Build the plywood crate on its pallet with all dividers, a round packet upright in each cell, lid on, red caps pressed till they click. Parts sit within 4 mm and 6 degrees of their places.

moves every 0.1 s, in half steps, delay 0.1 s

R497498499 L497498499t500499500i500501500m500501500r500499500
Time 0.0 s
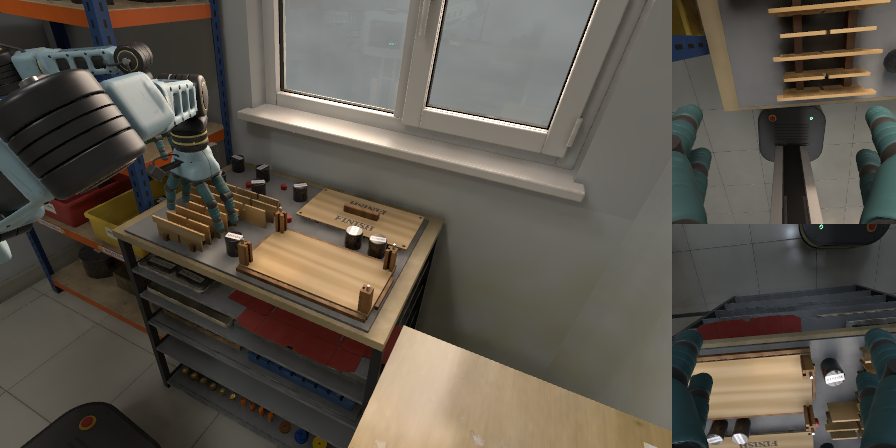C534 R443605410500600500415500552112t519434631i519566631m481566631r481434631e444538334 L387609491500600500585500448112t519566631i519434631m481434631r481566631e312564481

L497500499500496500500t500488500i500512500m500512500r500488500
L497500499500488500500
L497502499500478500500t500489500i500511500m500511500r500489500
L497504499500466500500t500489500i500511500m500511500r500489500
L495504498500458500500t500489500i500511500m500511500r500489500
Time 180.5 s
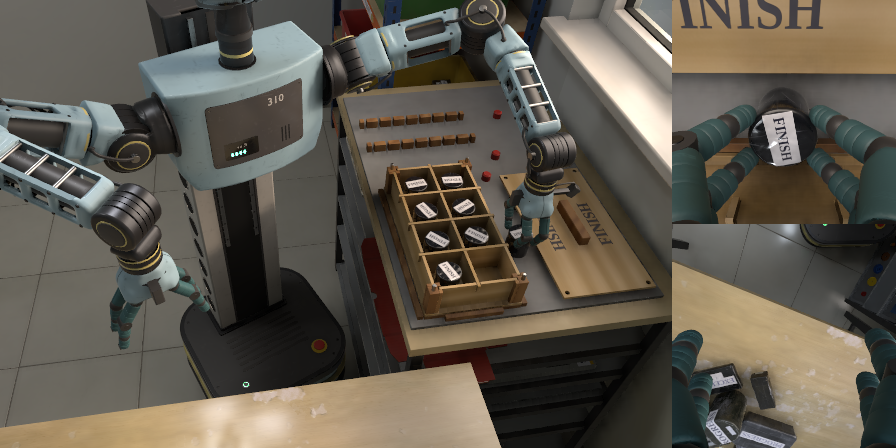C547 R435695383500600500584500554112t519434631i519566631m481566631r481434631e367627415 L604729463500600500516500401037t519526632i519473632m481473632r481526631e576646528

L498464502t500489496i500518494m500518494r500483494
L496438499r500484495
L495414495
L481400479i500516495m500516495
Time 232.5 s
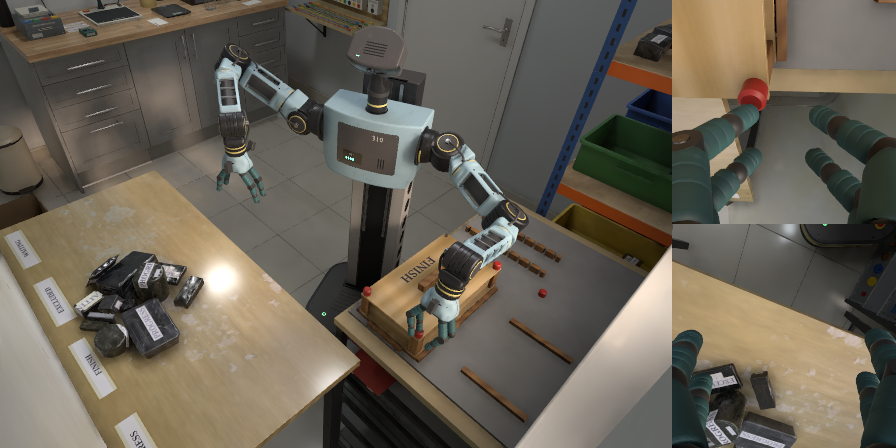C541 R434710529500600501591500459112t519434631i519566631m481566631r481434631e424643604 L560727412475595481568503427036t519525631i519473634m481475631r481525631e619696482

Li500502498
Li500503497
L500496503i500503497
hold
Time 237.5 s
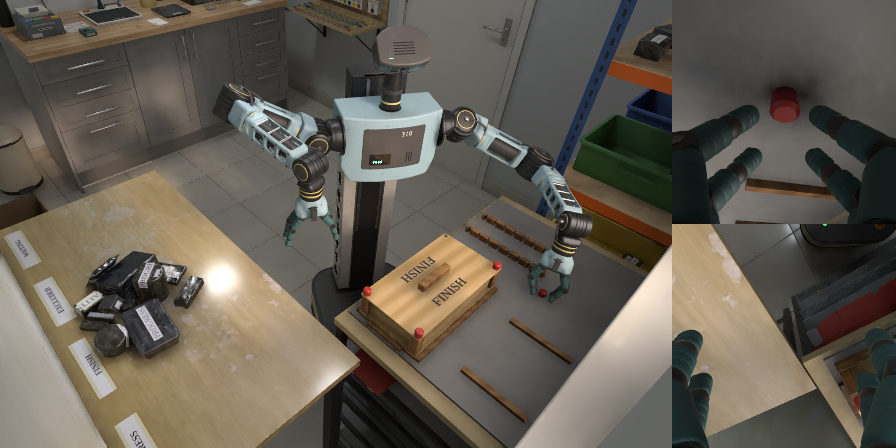C541 R489710481500600500597500523112t519434631i519566631m481566631r481434631e436643534 L659752470482594471585500447035t519525631i519475631m481475631r481525631e666702563

hold
hold
L500500503t500495500i500506500m500506500r500494500
L500502503t500496500i500504499m500505499r500495499
Lt500488497i500519494m500520494r500481494
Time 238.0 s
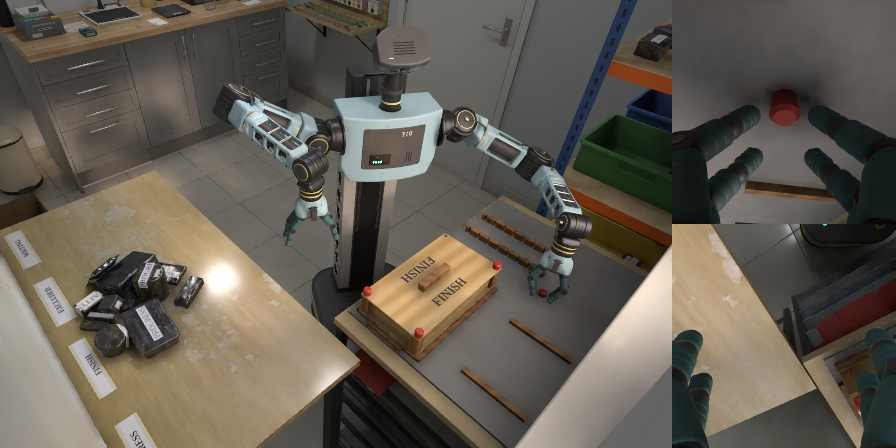C541 R489710481500600500597500523112t519434631i519566631m481566631r481434631e436643534 L659753470482594471585500447028t519522631i519478631m481478631r481522631e666702563

L499502501t500496500i500504500m500505500r500495500
L499502501t500497501i500502501m500503501r500497501
L499502501t500500501i500501500m500499501r500501501
Lt500488495i500520491m500518492r500482492
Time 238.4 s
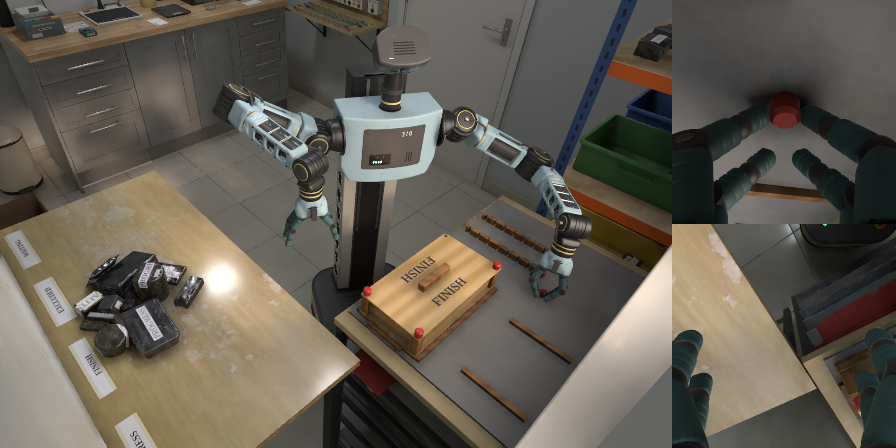C541 R489710481500600500597500523112t519434631i519566631m481566631r481434631e436643534 L659753470482594471585500447020t519518631i519482630m481485630r481515630e666703563

L500498500t500477488i500535479m500534479r500467479
Lt500473485i500539474m500535474r500465474
L499492501t500473486i500539474m500529479r500471479
L500480503t500474487
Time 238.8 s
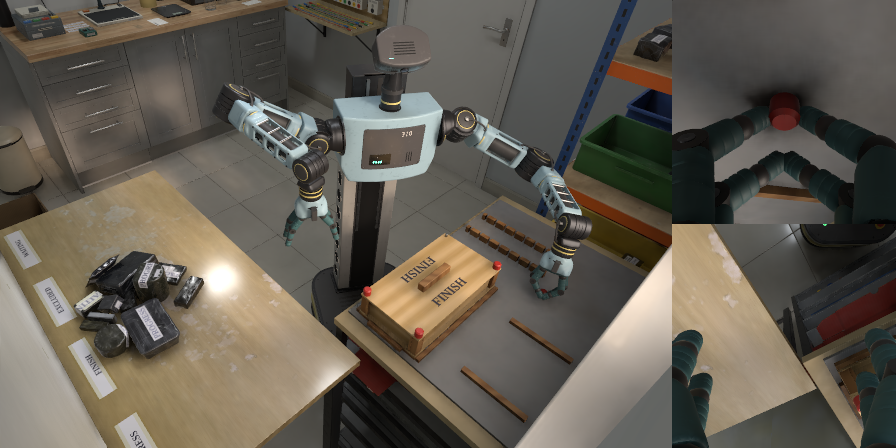C541 R489710481500600500597500523112t519434631i519566631m481566631r481434631e436643534 L659753470482594471585500447015t519515629i519485629m481495626r481505626e666703563

L500462503
L496436504500502500500
L491412508500506500500
L474398517501516501500t499475487i500538475m500527480r500473480
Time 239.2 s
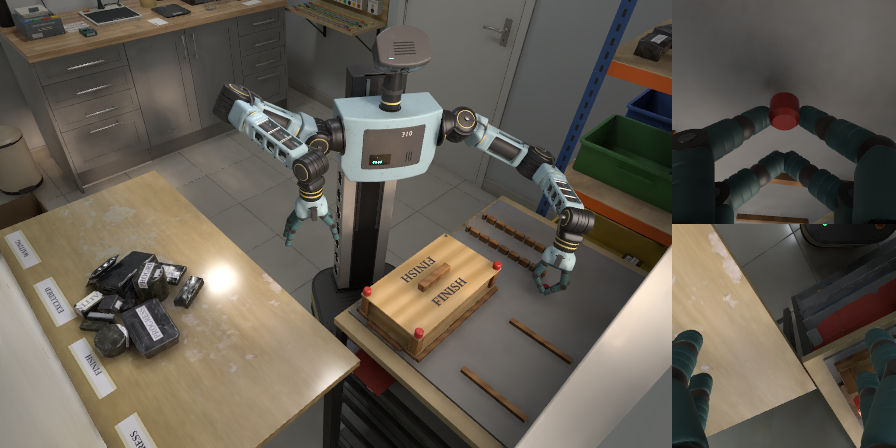C541 R489710481500600500597500523112t519434631i519566631m481566631r481434631e436643534 L659745470482594471584499446015t519516629i519485629m481495627r481505626e667700563

L456400528501528501500
L441422539500538500500t500476488i500537476m500527481r500473481
L433446545500544500500
L428470548501548501500
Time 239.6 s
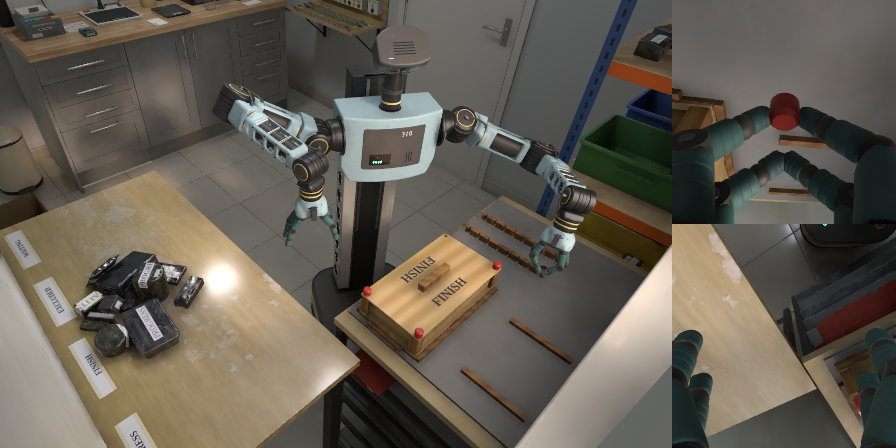C541 R489710481500600500597500523112t519434631i519566631m481566631r481434631e436643534 L652731475478594474575499434015t519516629i519485629m481495627r481505626e668697563

L426484547501550501500
L425492548500550503500
L425496548500548503500
L425496548501548501500m500526481r500474481
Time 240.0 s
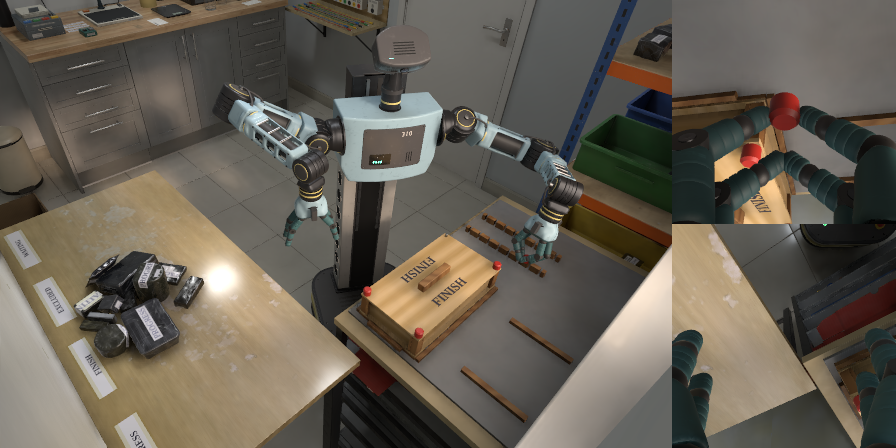C541 R489710481500600500597500523112t519434631i519566631m481566631r481434631e436643534 L638728483471594482551499414015t519516629i519485629m481495627r481505627e669696566

L425496548501548501500i500537477r500474482
L426494547501550501500t499477489
L426494547501550501500
L426494547500548500500
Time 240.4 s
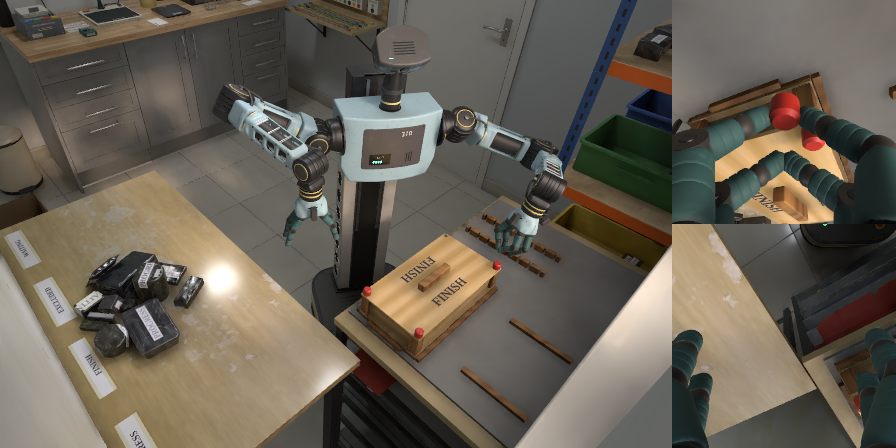C541 R489710481500600500597500523112t519434631i519566631m481566631r481434631e436643534 L628728490468594490529500404015t519516629i519485630m481495627r481505627e669696566

L425494548500548500500
L425494548501548501500
L426494547501548501500t501477489i500536477m500525482r500475483
L426494547500548503500
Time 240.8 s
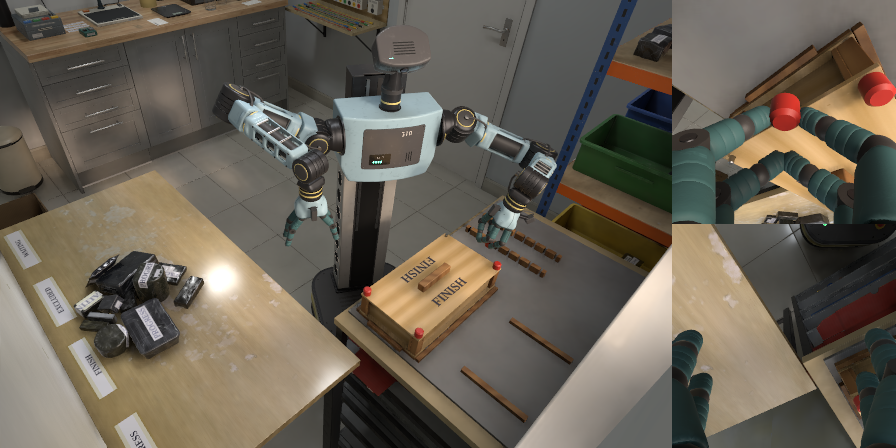C541 R489710481500600500597500523112t519434631i519566631m481566631r481434631e436643534 L614727499466594501499500400015t518516629i519485630m481495627r481505627e668698563

L426494547499548501500
L426494547500548500500
L426494547500546500500
L426494547501546501500
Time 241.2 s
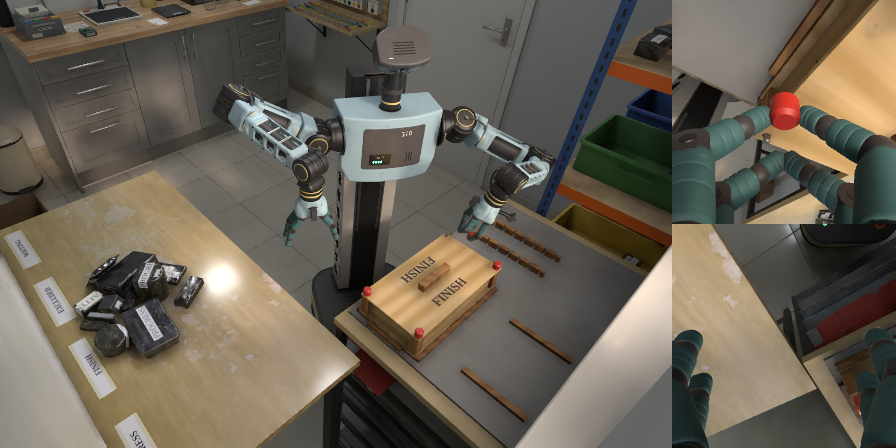C541 R489710481500600500597500523112t519434631i519566631m481566631r481434631e436643534 L603726506467594508475500403015t519516629i519485630m481495627r481505627e666700559

L428494545501546501500e476508455
L440494538501540501500e482496460
L455496530500530500500e488488468
L474498520500518500500e493490481
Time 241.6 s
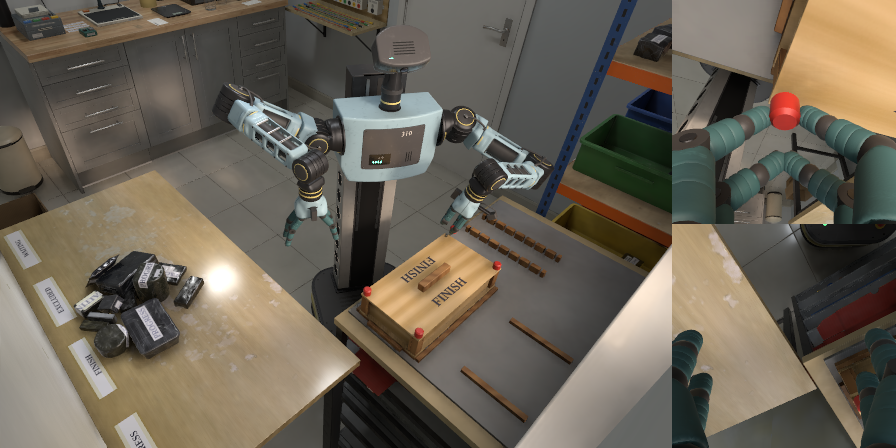C541 R489710481500600500597500523112t519434631i519566631m481566631r481434631e436643534 L591725513471594517450500413015t519516629i519485630m481495627r481505627e662700550

Le497498492
hold
hold
hold
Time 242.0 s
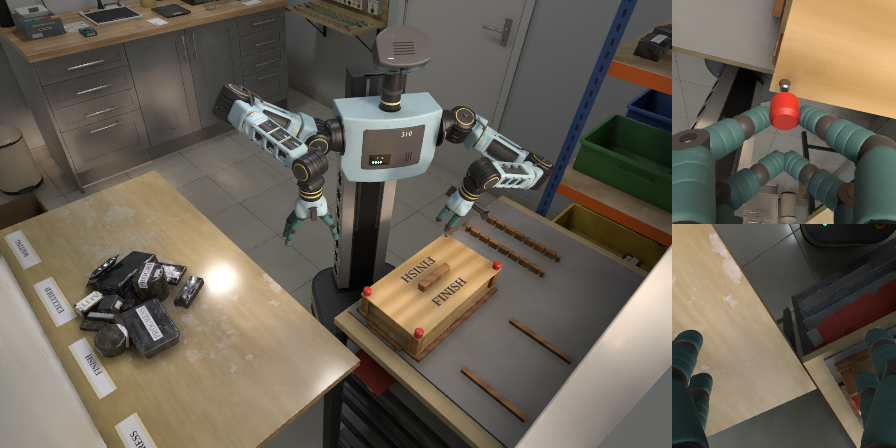C541 R489710481500600500597500523112t519434631i519566631m481566631r481434631e436643534 L589725515471594518447500415015t519516629i519485630m481495627r481505627e661700549

L499506501501500501500
L499516501
L499522501501500501500
L500524503
L500522503
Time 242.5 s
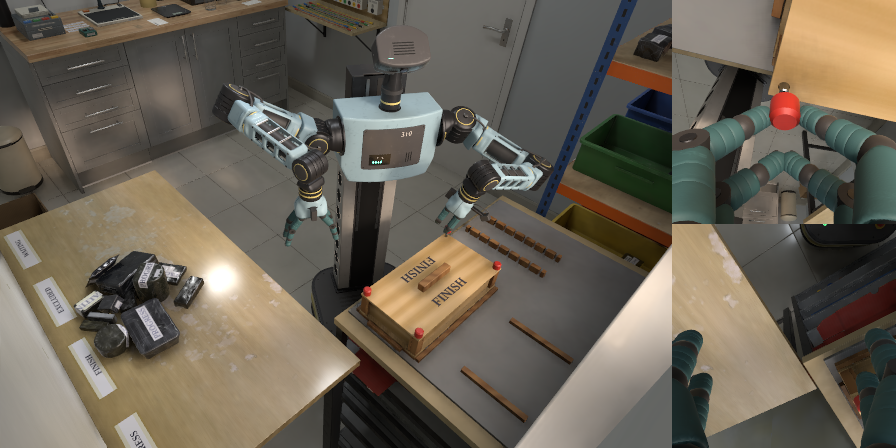C541 R489710481500600500597500523112t519434631i519566631m481566631r481434631e436643534 L589728515471594519447501415015t519516629i519485630m481495627r481505627e661701550

L500518503
L500516503t499478490m500525483
L500514503
hold
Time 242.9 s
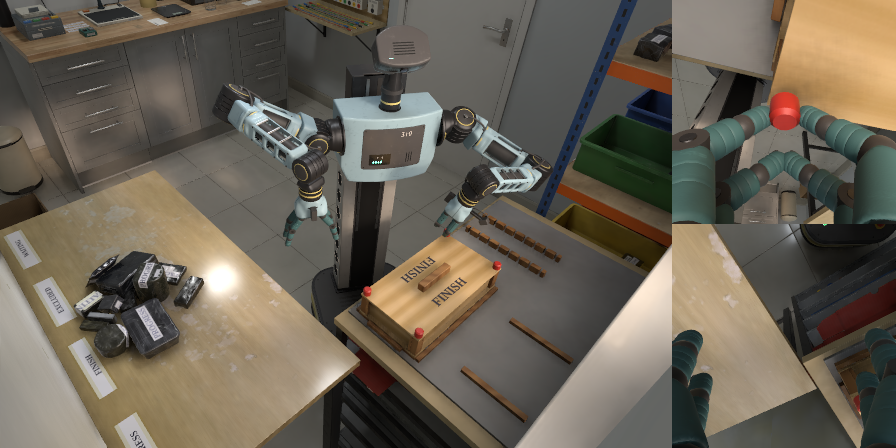C541 R489710481500600500597500523112t519434631i519566631m481566631r481434631e436643534 L589731515471594519447501416015t519516629i519485630m481495627r481505627e661702551

hold
hold
Lt500483493i500528485m500519488r500481489
L499496501t500494498i500510496m500507497r500493497
L500486503t500501500i500499500m500499500r500501500
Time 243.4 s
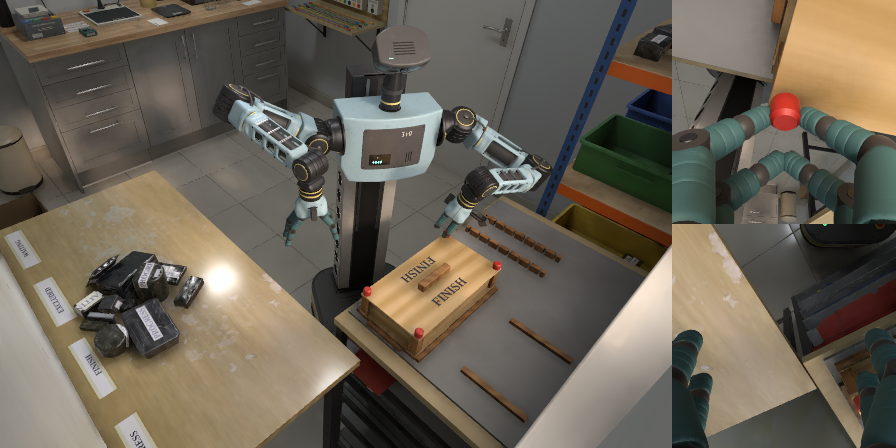C541 R489710481500600500597500523112t519434631i519566631m481566631r481434631e436643534 L589732515471594519447501415015t518516630i519485630m481495627r481505627e661702551

L499476501t500503500i500497500m500497500r500503500
L499468499t500505500i500496500m500495500r500505500
L495466493t500508500i500492500m500487502r500513502
L489476482t500507501i500493501m500485503r500514503
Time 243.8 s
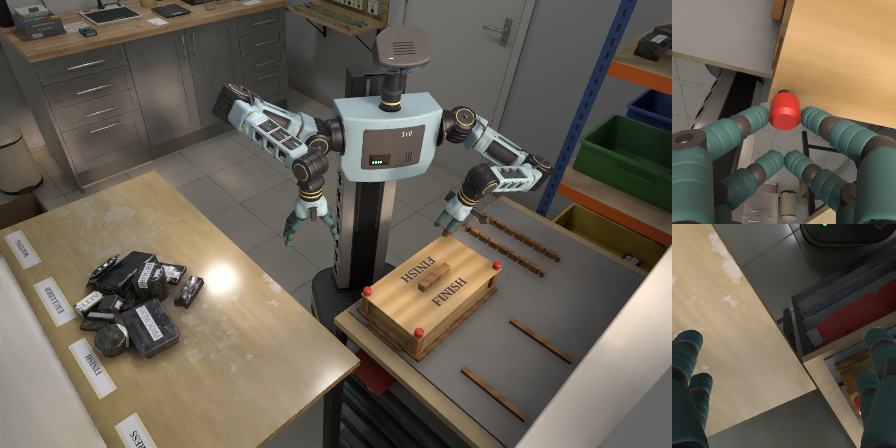C541 R489710481500600500597500523112t519434631i519566631m481566631r481434631e436643534 L589729515471594519447501415022t518519630i519482630m481492627r481508627e661701550

L481488473t500503501i500495501m500487503r500513503
L483500474m500492502
L488506481m500495501r500505501
L494512492
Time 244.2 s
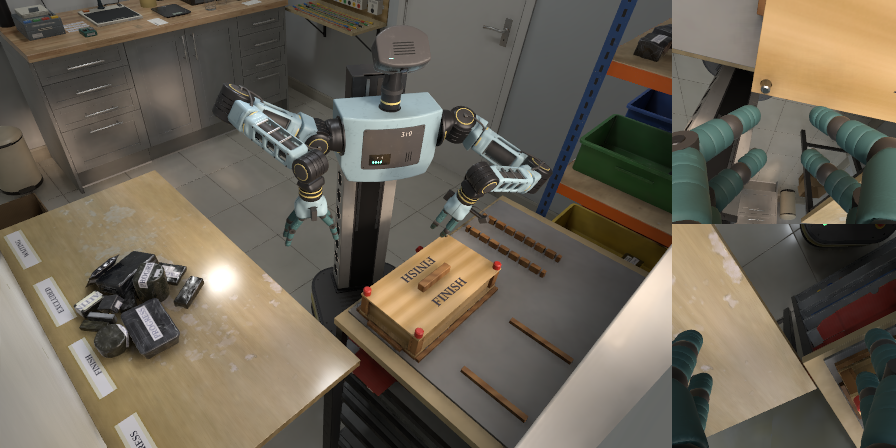C541 R489710481500600500597500523112t519434631i519566631m481566631r481434631e436643534 L587726511471594519447501416034t518525631i519475631m481478630r481522630e658701545

L497516497
L499520501
L497520503
L497518503
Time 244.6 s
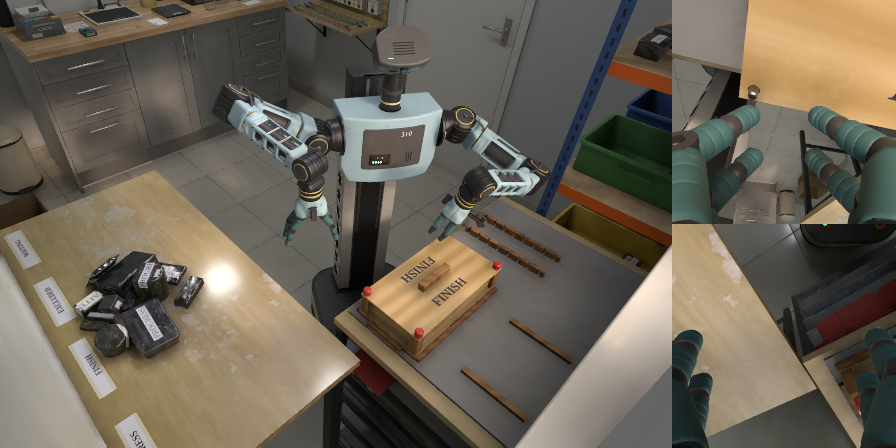C541 R489710481500600500597500523112t519434631i519566631m481566631r481434631e436643534 L586728509471594519447501415033t518525631i519475631m481476631r481525631e657702545

L499514504
L499510504
hold
hold
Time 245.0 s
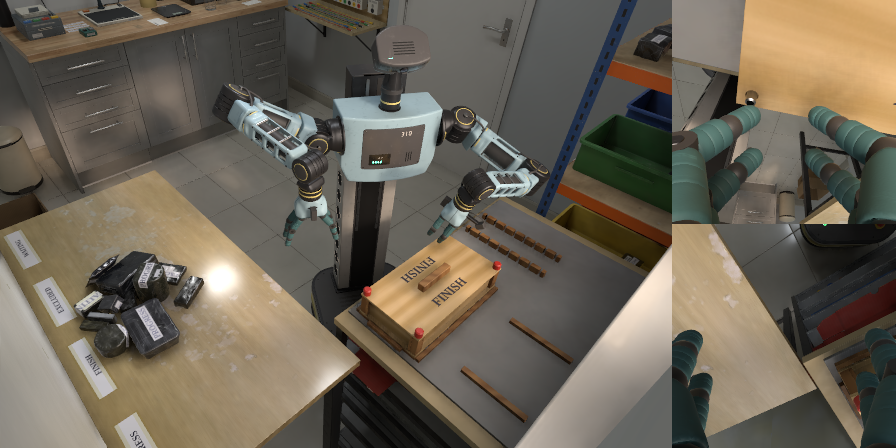C541 R489710481500600500597500523112t519434631i519566631m481566631r481434631e436643534 L585730510471594519447501415033t518525631i519476630m481475631r481525631e657703545

hold
Li500498502
hold
hold
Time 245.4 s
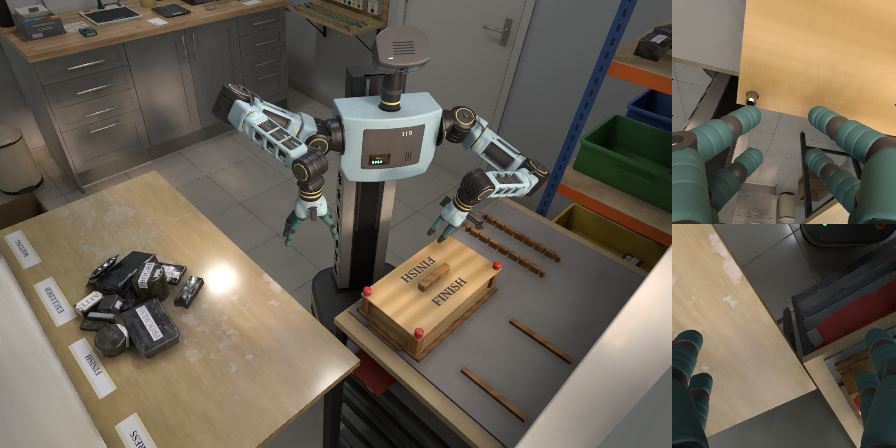C541 R489710481500600500597500523112t519434631i519566631m481566631r481434631e436643534 L585730510472594519447501415033t518525631i519476630m481475631r481525631e657703545

hold
Li500497502
Li500497503
hold
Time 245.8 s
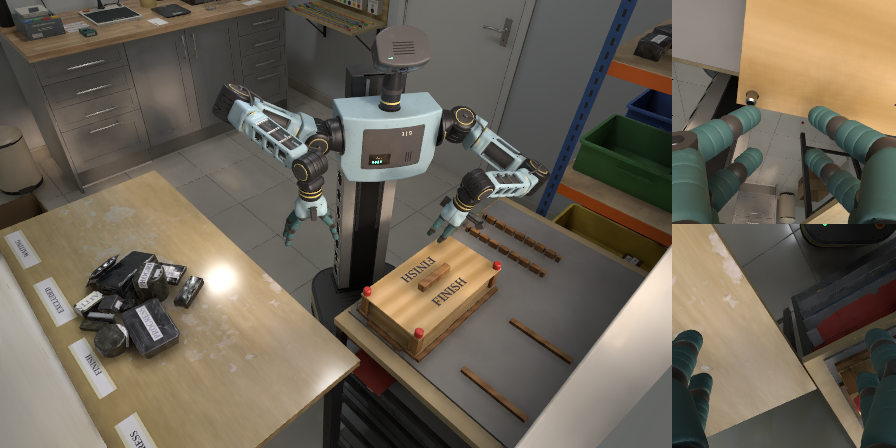C541 R489710481500600500597500523112t519434631i519566631m481566631r481434631e436643534 L585730510472594519447501415033t518525631i519476630m481475631r481525631e657703545

hold
hold
Li500496502
hold
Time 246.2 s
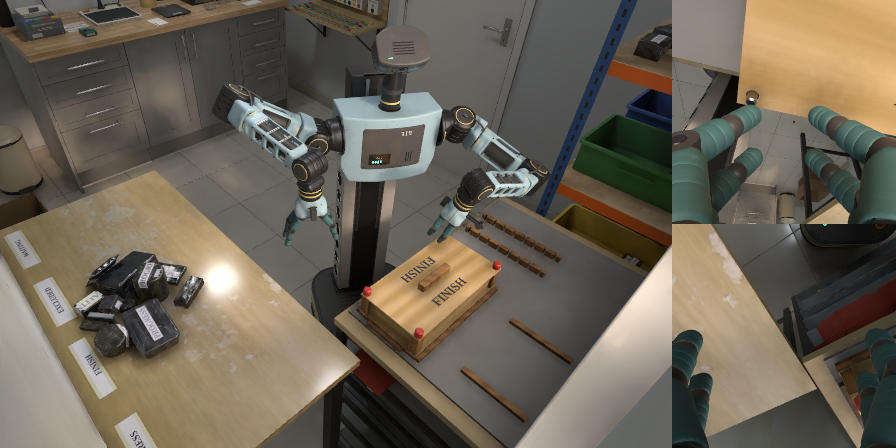C541 R489710481500600500597500523112t519434631i519566631m481566631r481434631e436643534 L585730510472594519447501415033t518525631i519476631m481475631r481525631e657703545

hold
Li500495502
hold
hold
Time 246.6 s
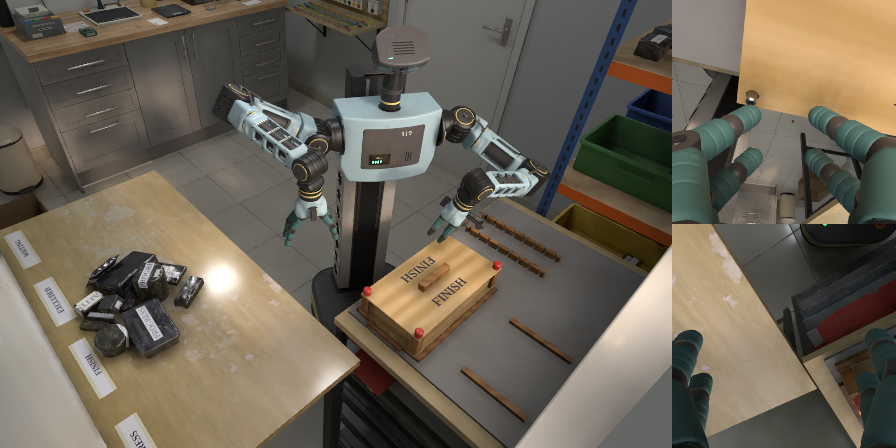C541 R489710481500600500597500523112t519434631i519566631m481566631r481434631e436643534 L585730510472594519447502415033t518525631i519476631m481475631r481525631e657703545

hold
Li500495502
hold
Li500494502
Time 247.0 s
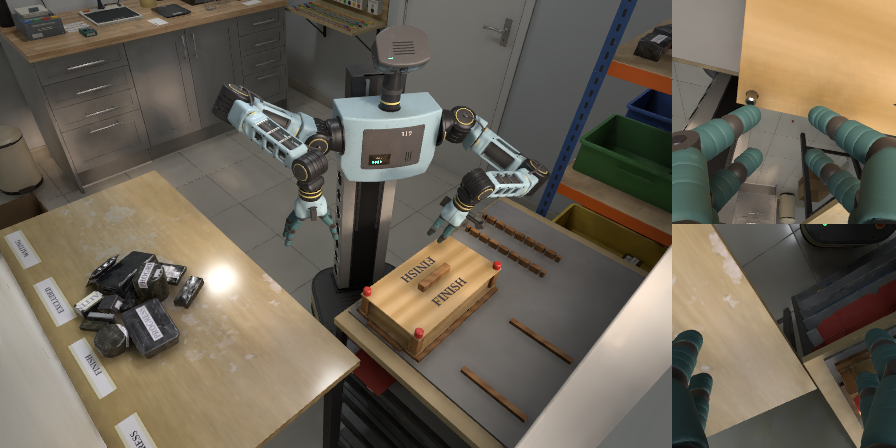C541 R489710481500600500597500523112t519434631i519566631m481566631r481434631e436643534 L585730510472594519447501415033t518525631i519476631m481475631r481525631e657703545

hold
L500502503t500503500i500491502m500496500r500503500
L503486503i500490502
L504470501i500489502m500497500r500503500
L504458501i500496500e508468494
L503450500i500503498e506462490
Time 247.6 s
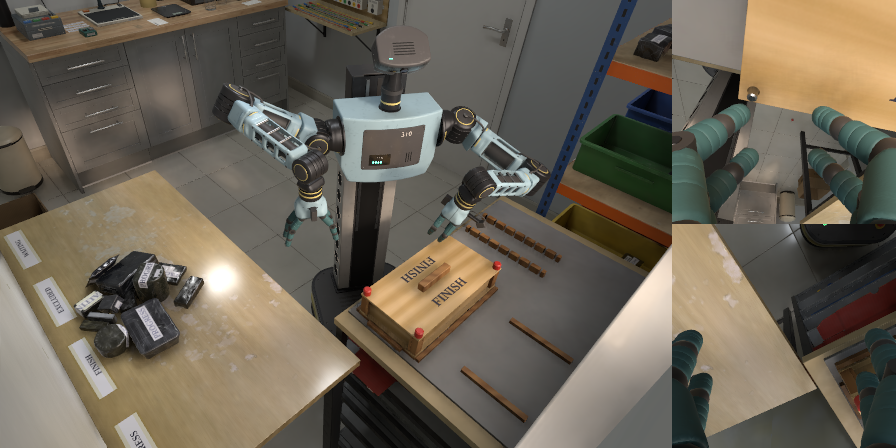C541 R489710480500600500597500523112t519434631i519566631m481566631r481434631e436643534 L586728509471594519447501416045t518528631i519467633m481472631r481527631e657702545

L504442501499498499500i500505498e505454486
L510440498497496495500e506448487
L518450495494494489500e508446491
L528464490489490482500e510450498
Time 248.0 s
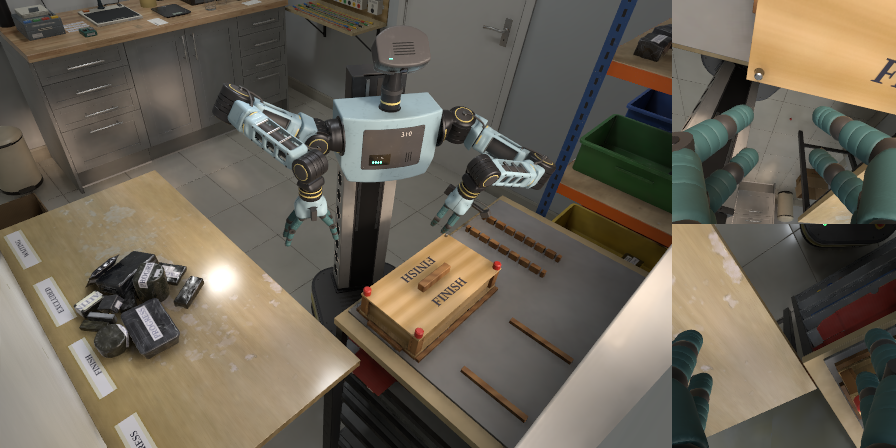C541 R489710481500600500597500523112t519434631i519566631m481566631r481434631e436643534 L587718509472594518448501415041t518528631i519471631m481472631r481528631e659695543

L533480487487488478500i500501500e506454500
L536488486486488474500e509452502
L537494485486486474500e509452505
L537494485486486474500e507452504
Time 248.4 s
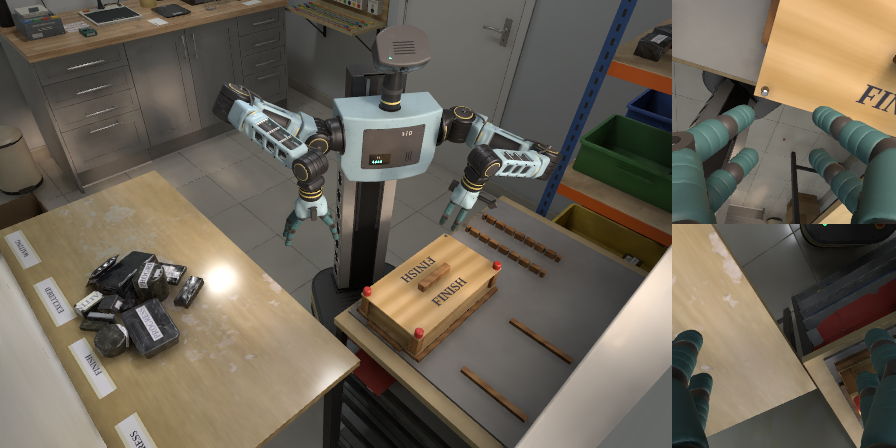C541 R489710481500600500597500523112t519434631i519566631m481566631r481434631e436643534 L593715506485599508454500411040t518528631i519472631m481472631r481528631e661685543

Re501498499 L537494482487486472500e503460500
L536494484487488472500e497462497
L530496487489490477500e499468499
L522498490492492482500e499474499
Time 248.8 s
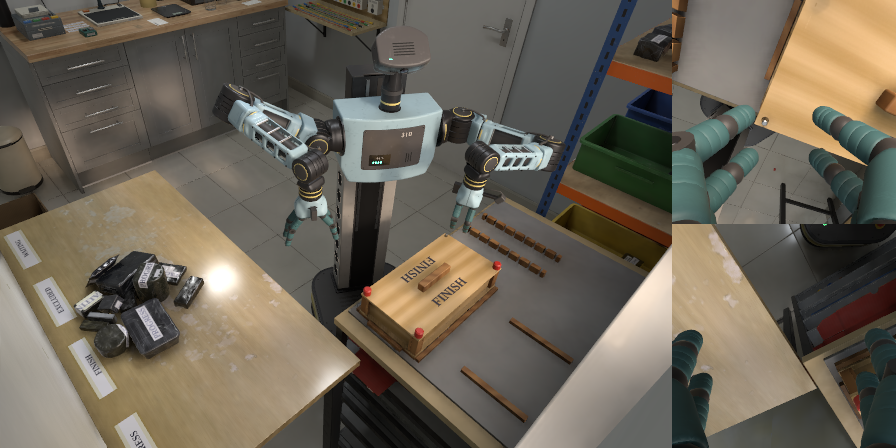C541 R489710481500600500597500523112t519434631i519566631m481566631r481434631e436643534 L599714503500600500461500408040t518528631i519472631m481472631r481528631e661678543

L514498496e501486501
hold
hold
hold
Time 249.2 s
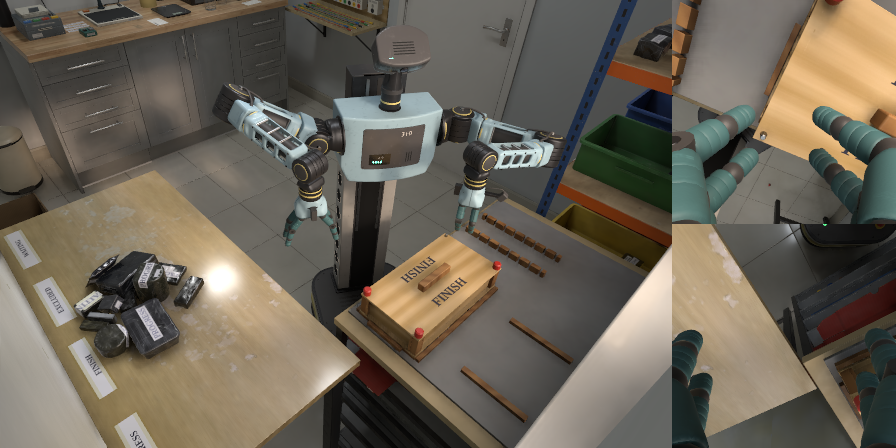C541 R489710481500600500597500523112t519434631i519566631m481566631r481434631e436643534 L601714502504600498463500407040t518528631i519472631m481472631r481528631e661676543

hold
B499498497
B497495492
B495490485
B493486478
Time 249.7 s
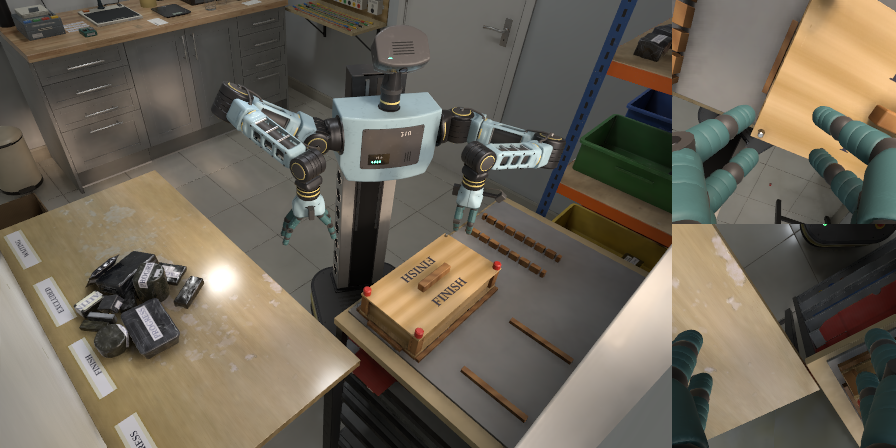C541 R487710482500600500598500521112t519434631i519566631m481566631r481434631e434643535 L599714501504600498462500408040t518528631i519472631m481472631r481528631e660676542

B490481471
B488477465
B486473459
B484470452
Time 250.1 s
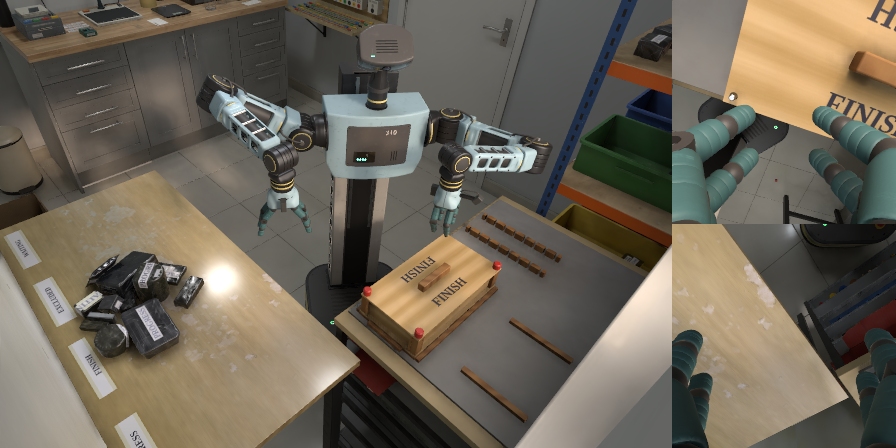C541 R464710492500600500599500510112t519434631i519566631m481566631r481434631e417643552 L578714499504600498452500412040t518528631i519472631m481472631r481528631e642676533

B481467446
L497498503 B479463441
B477460437
B476457433
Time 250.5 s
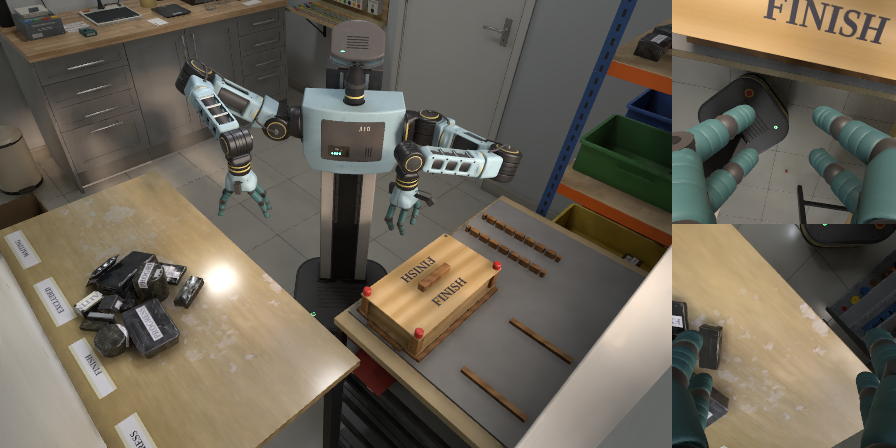C541 R432710513500600500600500493112t519434631i519566631m481566631r481434631e396643580 L545714500504600497437500422040t518528631i519472631m481472631r481528631e614676522

B474455428
B473453425
B471451422
B470450419
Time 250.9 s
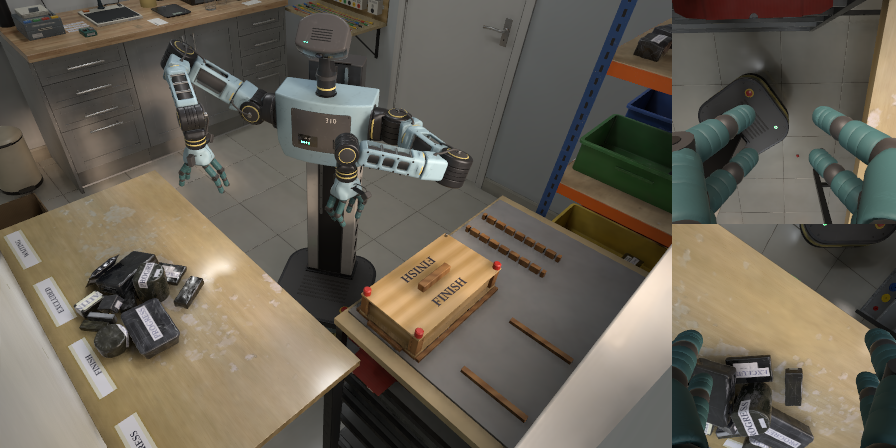C541 R400710542500600500596500474112t519434631i519566631m481566631r481434631e381643609 L509714508503600497423500436040t518528631i519472631m481472631r481528631e586676516

B470449417
B469448416
B469447415
B469447415
